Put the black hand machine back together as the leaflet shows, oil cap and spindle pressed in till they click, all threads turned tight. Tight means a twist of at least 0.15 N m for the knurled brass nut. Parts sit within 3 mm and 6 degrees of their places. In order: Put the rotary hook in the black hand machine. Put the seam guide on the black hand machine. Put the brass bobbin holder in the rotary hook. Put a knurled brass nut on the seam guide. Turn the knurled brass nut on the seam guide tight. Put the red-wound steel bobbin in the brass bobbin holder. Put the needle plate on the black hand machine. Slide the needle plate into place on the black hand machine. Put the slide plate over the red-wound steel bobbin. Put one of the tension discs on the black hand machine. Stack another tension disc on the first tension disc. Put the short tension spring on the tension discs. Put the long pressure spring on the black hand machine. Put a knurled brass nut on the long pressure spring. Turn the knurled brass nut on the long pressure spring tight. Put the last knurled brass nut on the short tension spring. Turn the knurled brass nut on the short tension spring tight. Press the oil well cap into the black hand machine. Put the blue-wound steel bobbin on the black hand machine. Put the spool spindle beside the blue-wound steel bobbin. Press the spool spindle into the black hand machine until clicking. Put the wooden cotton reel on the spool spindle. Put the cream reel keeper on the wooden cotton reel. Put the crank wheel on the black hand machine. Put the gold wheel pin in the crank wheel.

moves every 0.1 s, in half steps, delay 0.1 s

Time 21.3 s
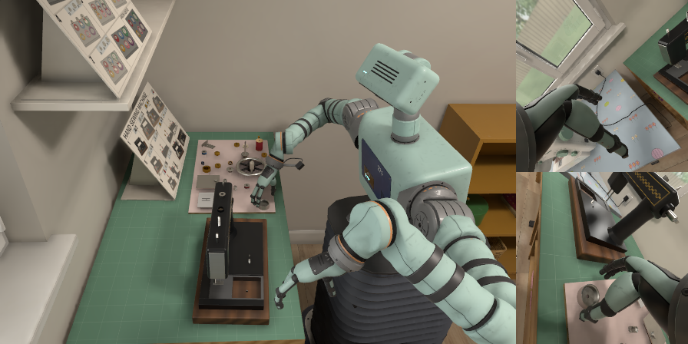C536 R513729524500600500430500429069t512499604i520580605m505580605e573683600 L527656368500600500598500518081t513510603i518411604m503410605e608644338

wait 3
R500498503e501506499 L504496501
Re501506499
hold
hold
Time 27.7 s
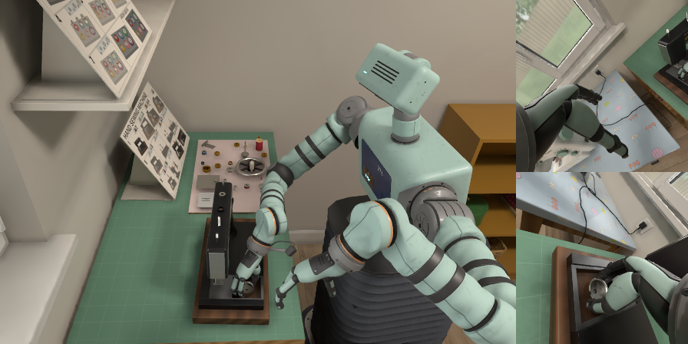C536 R500731430500600500430500429034t513515604i520561605m505562605e525700519 L527656368500600500598500518081t513510603i518411604m503410605e608644338

hold
Rt501508499i499496499m500496499
Rt501500500i500499500m500499500
Rt500499500i500501500m500501500
R501496501t500499500i500502500m500502500
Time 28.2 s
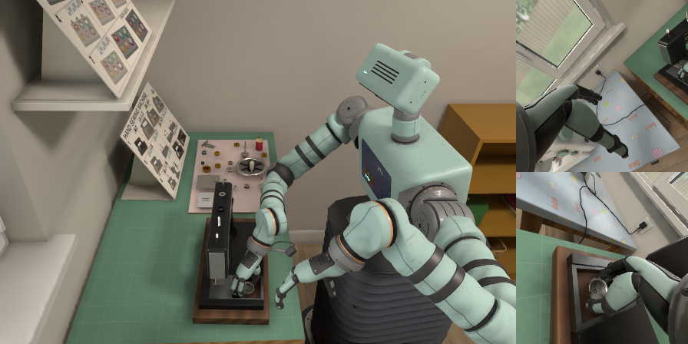C536 R500731430500600500430500429036t513513605i520562605m505562605e525700519 L527656368500600500598500518081t513510603i518411604m503410605e608644338

R501482501t500499500i500503500m500503500
R502468504t500498500i500503500m500503500
R506460511500502500500t500495500i500506500m500506500
R513458522500506500500t500496500
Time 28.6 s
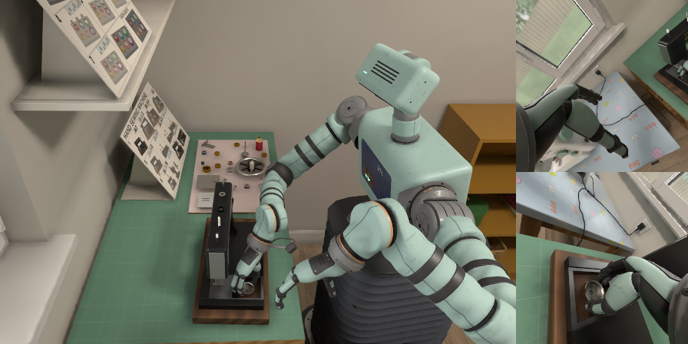C536 R500727430500600500429500429041t513512605i520565605m505566605e524700519 L527656368500600500598500518081t513510603i518411604m503410605e608644338

R523462547500510500500i500504500
R530468572500514500500
R530474590500516500500
R526478603501518499500e513518570
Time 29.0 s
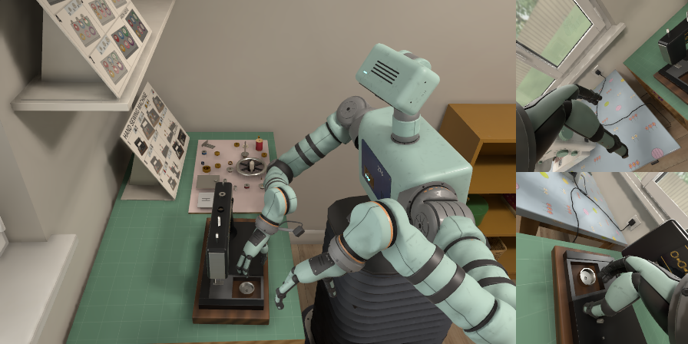C536 R505719442500600499424500435049t513508605i520570605m505570605e525702525 L527656368500600500598500518081t513510603i518411604m503410605e608644338

R516482608503520500500e515512577
R509486610503518500500e519508581
R504488610501518499500e522502586
R497492612501520499500
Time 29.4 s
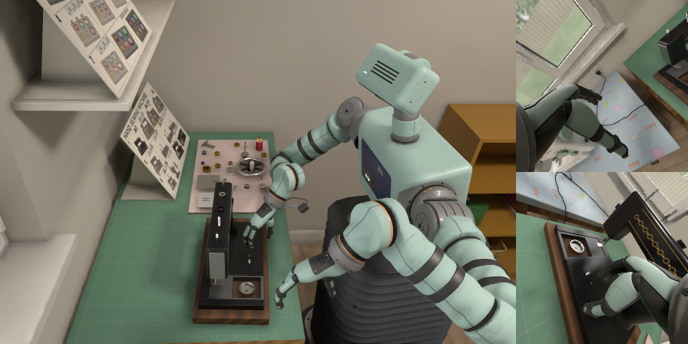C536 R508716465500600499416499446049t513508605i520570605m505570605e529705542 L527656368500600500598500518081t513510603i518411604m503410605e608644338

R490492611503520500500 L503496503
R485494610503518500500
R483496610501518499500
R480496610501520499500
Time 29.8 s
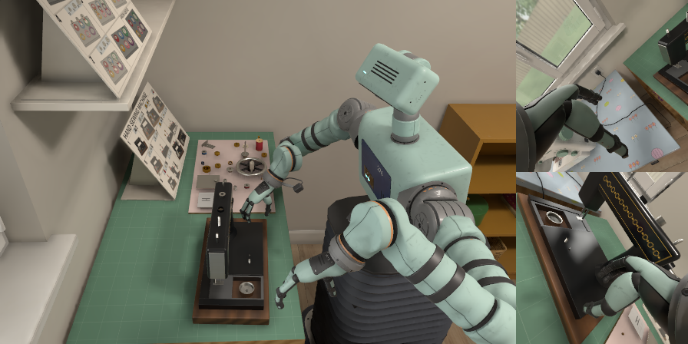C536 R505715491500600499408500460049t513508605i520570605m505570605e538701568 L527656368500600500598500518081t513510603i518411604m503410605e608645338

R475496609503520500500
R472498607501518501500e556468576
R469498604501518501500e559470566
R467500604501520501500e556468558
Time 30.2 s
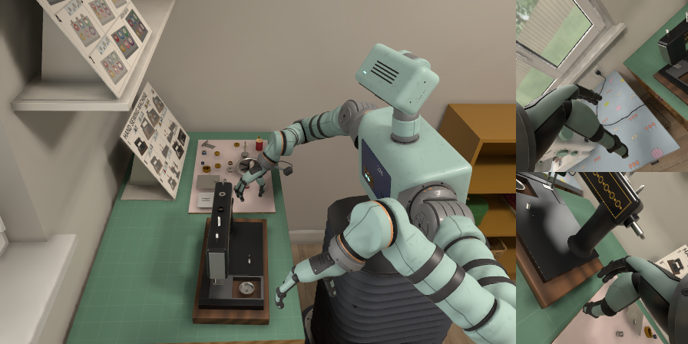C536 R500714512500600499404500472049t513508605i520570605m505570605e548696582 L527656368500600500598500518081t513510603i518411604m503410605e608645338

R465500603501520501500e553468549
R465502603500520500500e549472538
R461502602500520500500e543478530
R459504600501520501500e534484522
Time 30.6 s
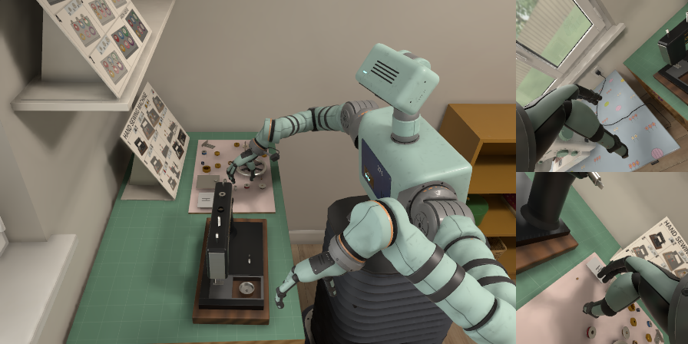C536 R492715534501600499401501487049t513508605i520570605m505570605e560689594 L527656368500600500598500518081t513510603i518411604m503410605e608644338

R459504600503520500500e526488515
R458504599503520500500
R456506598501520501500
R455508599501522501500
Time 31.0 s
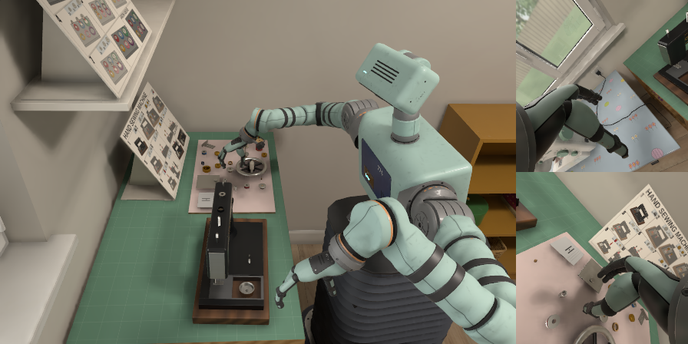C536 R483716556501600499400501501049t513508605i520570605m505570605e566685597 L527656368500600500598500518081t513510603i518411604m503410605e608644338

R453510598501522501500
R453510595501520501500
R453510595501520501500e480508490
R453510595501522501500
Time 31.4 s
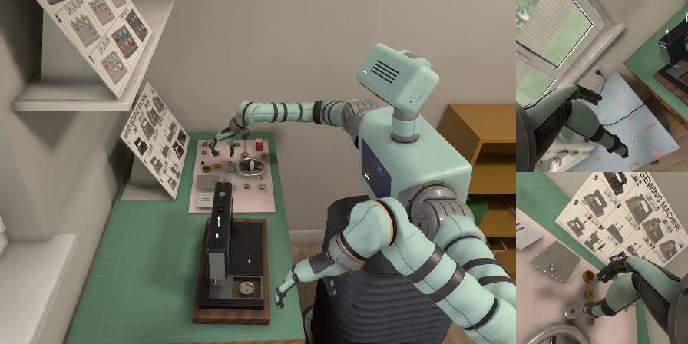C536 R472719578501600499401501517049t513508605i520570605m505570605e566684598 L527656368500600500598500518081t513510603i518411604m503410605e608644338

R450514592501522501500
R450516592501520501500
R452516591501520501500
R453516586503520500500
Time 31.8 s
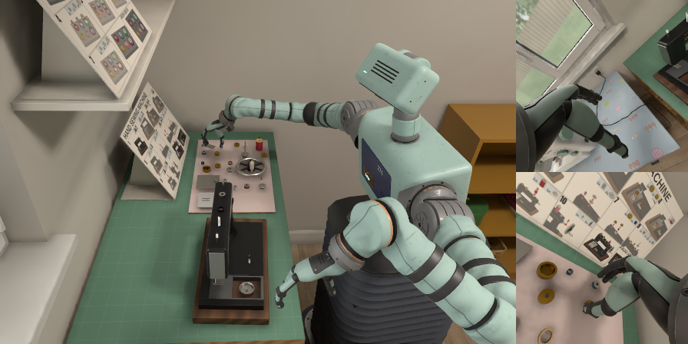C536 R461722599500600499405501532049t513508605i520570605m505570605e558684595 L527656368500600500598500518081t513510603i518411604m503410605e608644338

R458518575503518500500
R463518563501514501500
R469516550503512503500
R477514538504510501500
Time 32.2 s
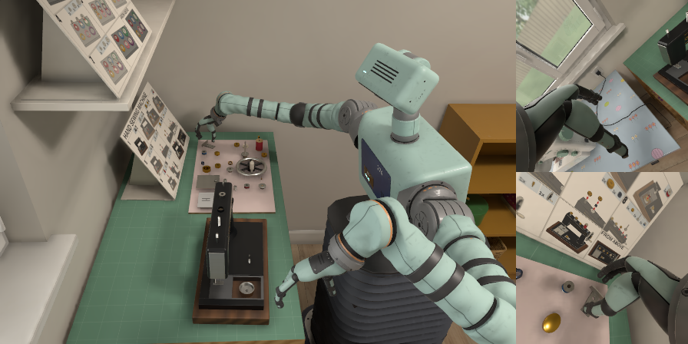C536 R452726616501600498410501543049t513508605i520570605m505570605e547683590 L527656368500600500598500518081t513510603i518411604m503410605e608644338

R486512522503506500500
R491508510501504501500
R496504502
hold
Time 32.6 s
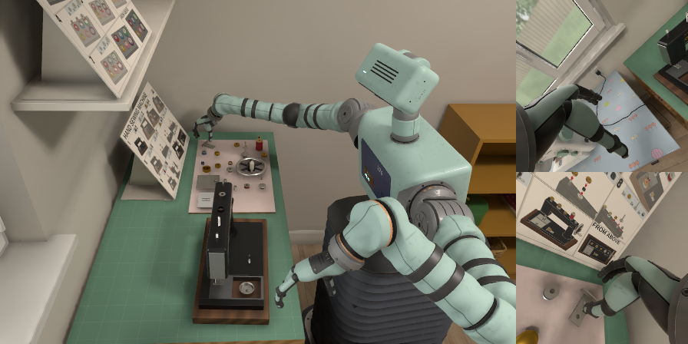C536 R449729621500600499412500547049t513508605i520570605m505570605e540681587 L527656368500600500598500518081t513510603i518411604m503410605e608644338

hold
hold
hold
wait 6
R503508497t500506500i500495500m500495500
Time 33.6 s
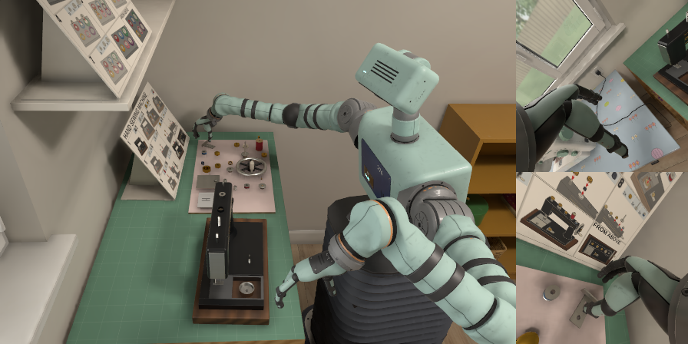C536 R449729621500600500412500547049t513508605i520570605m505570605e540682586 L527656368500600500598500518081t513510603i518411604m503410605e608644338

R503518497
R504520498i500495500m500495500
R503516500t500505500i500495500m500495500
R501512499t500504500i500495500m500495500
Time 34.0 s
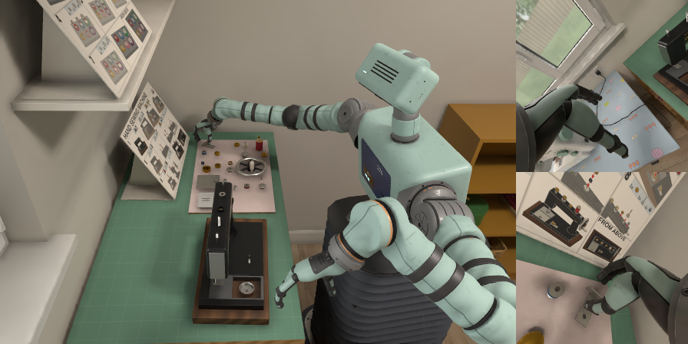C536 R450734620500600500412500547039t513513605i520565605m505565605e540683585 L527656368500600500598500518081t513510603i518411604m503410605e608644338

R501508499t500504500i500495500m500495500
Rt500504500i500495500m500495500
Rt500504500i500495500m500495500
Rt500504500i500495500m500494500
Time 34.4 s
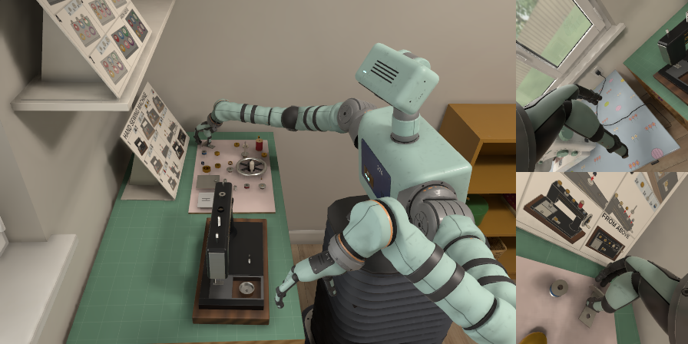C536 R449736620500600500412500547028t513518605i520559605m505559605e539684585 L527656368500600500598500518081t513510603i518411604m503410605e608644338

Rt500505500i500495500m500494500
Rt500505500i500495500m500494500
Rt500505500i500495500m500494500
Rt500505500i500495500m500494500
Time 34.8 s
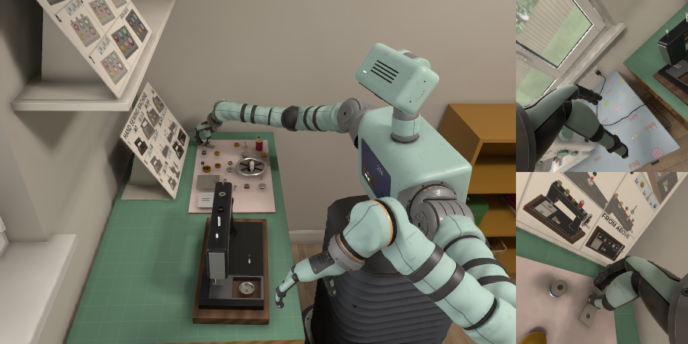C536 R449736620500600500412500547017t513523605i520553605m505552606e539684585 L527656368500600500598500518081t513510603i518411604m503410605e608644338

Rt500505500i500495500m500494500
Rt500505500i500495500m500494500
Rt500505500i500494500m500494500
Rt499505500i500494500
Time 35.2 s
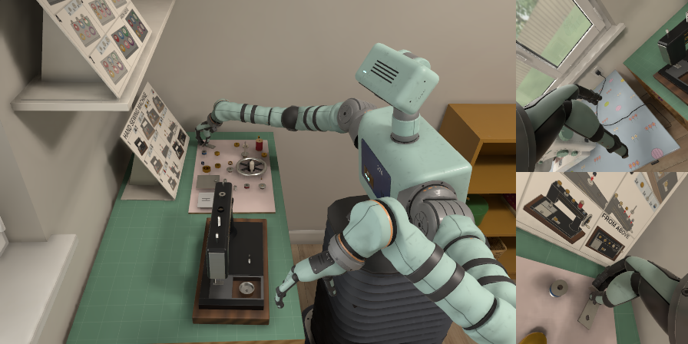C536 R449736620500600500412500547005t513529605i520547606m505545606e539684585 L527656368500600500598500518081t513510603i518411604m503410605e608644338

Rt499506500
Rt500505498i499498499m500497498
Rt501510496i498496497m499494496
Rt502515494i498494497m499492495
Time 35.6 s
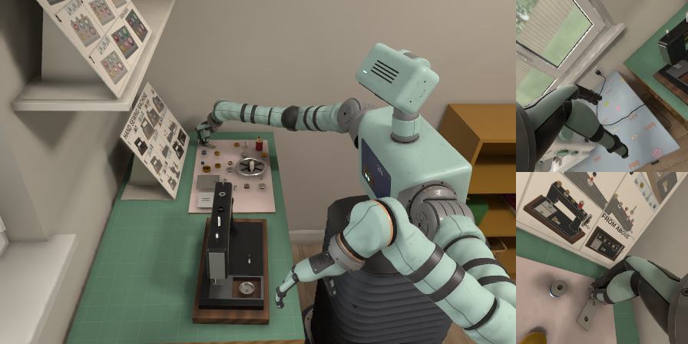C536 R449736620500600500412500547000t513531605i520543606m506543606e539684585 L527656368500600500598500518081t513510603i518411604m503410605e608644338

Rt502515494
R504484496500498500500t502516494i498493497m499492496
R509470490500494500500
R521462473500486500500t501515494
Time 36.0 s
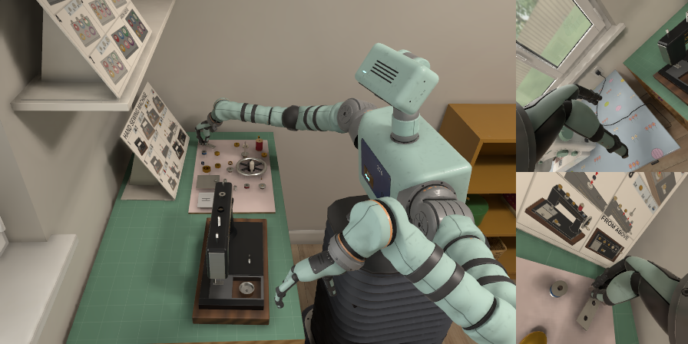C536 R450734620500600500411500546000t513532604i520543605m505542605e539684585 L527656368500600500598500518081t513510603i518411604m503410605e608644338

R532460451500478500500
R544464432500472500500
R552470418499468499500
R555476410499466499500
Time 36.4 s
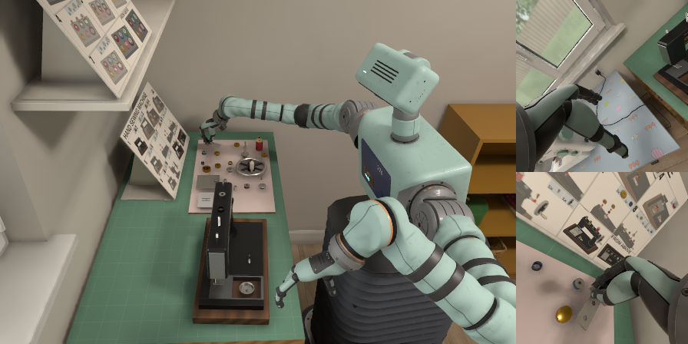C536 R457727608500600501405499530000t513532604i519543605m505542605e551685592 L527656368500600500598500518081t513510603i518411604m503410605e608644338

R555480407499466499500
R554482406496466499500
R551484406496466499500
R551486406499466499500
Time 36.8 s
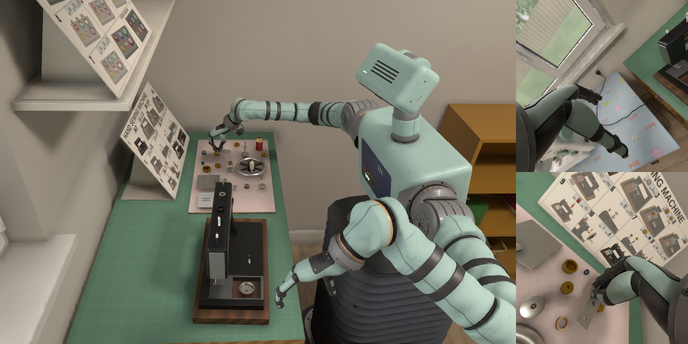C536 R468723588499600501400499506000t513532604i519543605m505542605e563685597 L527656368500600500598500518081t513510603i518411604m503410605e608644338

R550488405499466499500e520504504
R547488405497466497500e513506501
R547488405497466497500
R545488404499466499500
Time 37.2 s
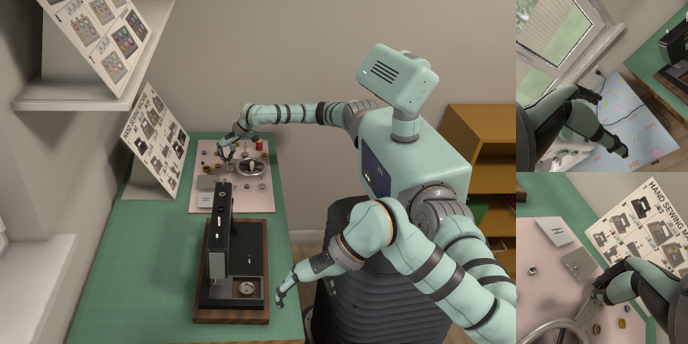C536 R478721567500600501402500481000t513532604i519543605m505542605e569685598 L527656368500600500598500518081t513510603i518411604m503410605e608644338

R544490402499466499500
R542488401499466499500e483506493
R539488401499466499500e477510490
R538490400497466500500e469510486
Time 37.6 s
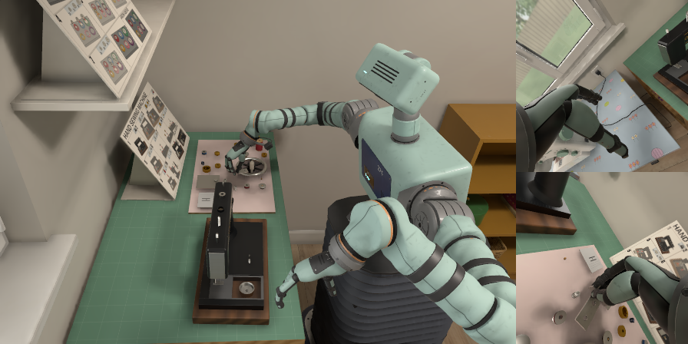C536 R487719545500600501410500457000t513532604i519543605m505542605e568685598 L527656368500600500598500518081t513510603i518411604m503410605e608644338

R536488399497466500500e462512482
R535488400499466499500e453516474
R534490399499466499500
R529490398499466499500
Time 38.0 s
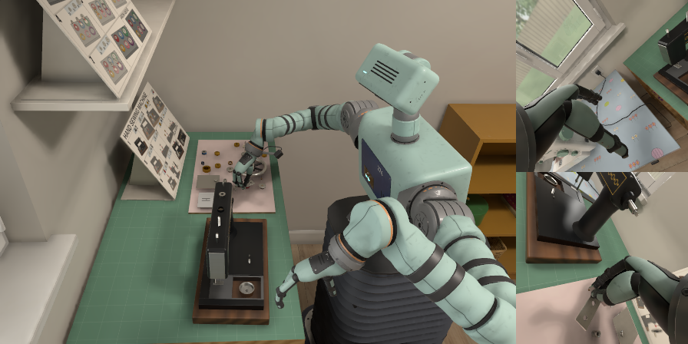C536 R495717524500600501423501436000t513532604i519543605m505542605e560688594 L527656368500600500598500518081t513510603i518411604m503410605e608644338

R526490398499466499500
R525490396497466500500e436528443
R523490395497466500500e436530433
R521490395499468499500e433524425
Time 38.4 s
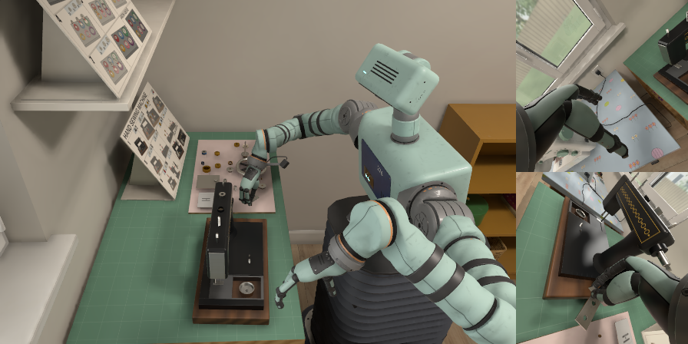C536 R500716501500600500442500419000t513532604i519543605m505542605e547692585 L527656368500600500598500518081t513510603i518411604m503410605e608644338

R518490395499468499500e436518419
R513490394497466500500e441514413
R511490395499466501500e445510408
R506494396499468501500e450506405
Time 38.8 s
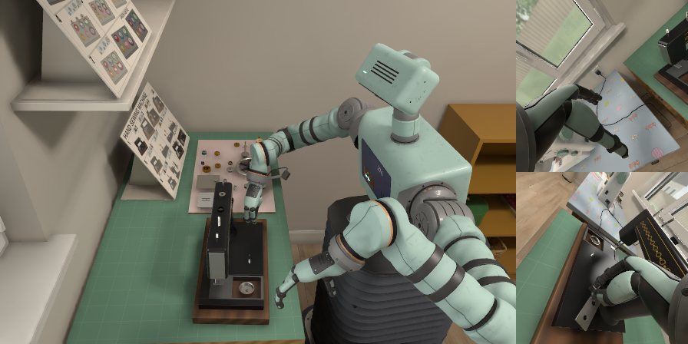C536 R503715478500600500464501407000t513532604i519543605m505542605e533696568 L527656368500600500598500518081t513510603i518411604m503410605e608644338

R504494399497470500500t500515494i499493497e457504406
R500496409497472500500e466500414
R497498422499476501500e474496424
R496498438499480501500e483496437
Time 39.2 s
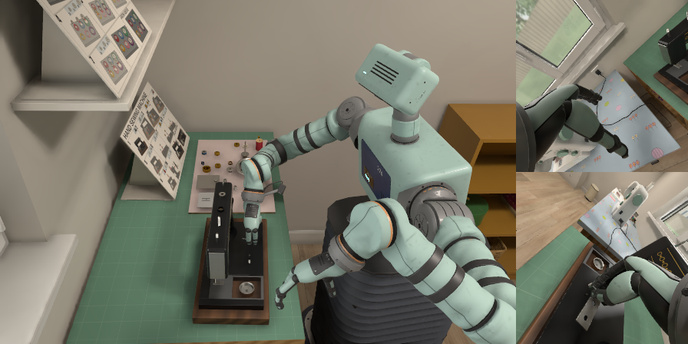C536 R503715457500600501485501401000t513532604i520543605m505542605e523696548 L527656368500600500598500518081t513510603i518411604m503410605e608644338

R496502454499484501500e491498450
R495504466499490501500
R496504480499494499500
R499500492499496499500
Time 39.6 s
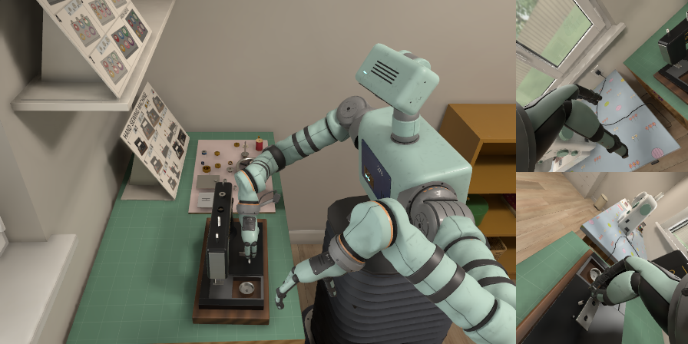C536 R502716447500600501495501400000t513532604i520543605m505542605e520696537 L527656368500600500598500518081t513510603i518411604m503410605e608644338

R501498499499498501500
hold
hold
hold
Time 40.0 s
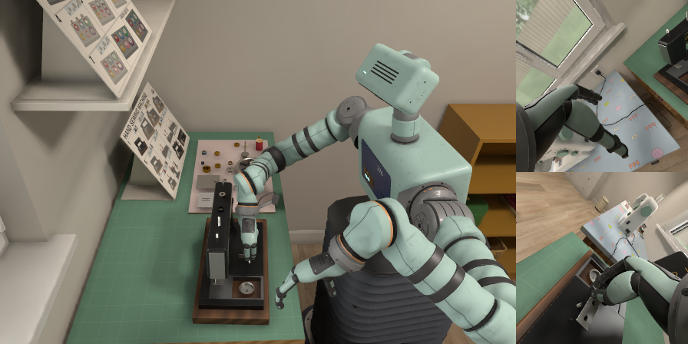C536 R501716446500600500497500400000t513532604i520543605m505542605e520696536 L527656368500600500598500518081t513510603i518411604m503410605e608644338

hold
R502498504
R500498506
hold
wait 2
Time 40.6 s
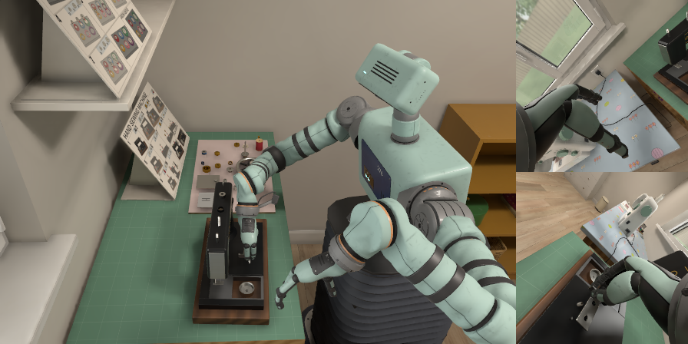C536 R501716447500600500497500400000t513532604i520543605m505542605e520696536 L527656368500600500598500518081t513510603i518411604m503410605e608644338

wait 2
R506500502500496500500
R510504504501490501500
R512508505500488503500
R510508504499490501500
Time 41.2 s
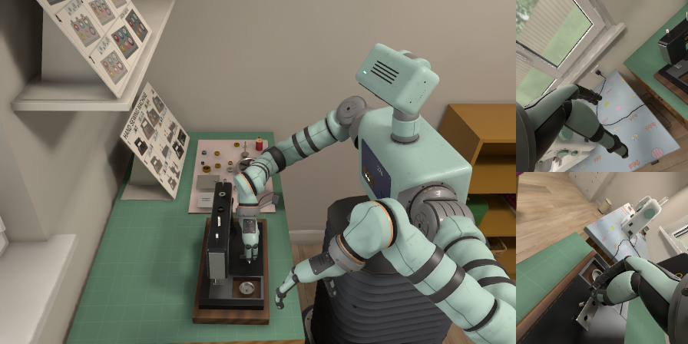C536 R502717447499600501502501400000t513532604i520543605m505542605e520696536 L527656368500600500598500518081t513510603i518411604m503410605e608644338

R509510502500492500500
R506512502
R503512503
R503512503
